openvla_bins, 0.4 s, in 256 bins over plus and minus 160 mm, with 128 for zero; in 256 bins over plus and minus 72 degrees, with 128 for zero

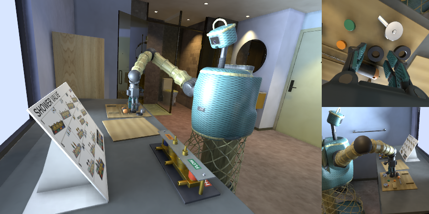R -204 3 1180, -9 96 26, 48 26 -83, 58. Base. Camera 364, 9 -96 -25

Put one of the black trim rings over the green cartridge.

126 139 130 128 128 128 133 128 128 128
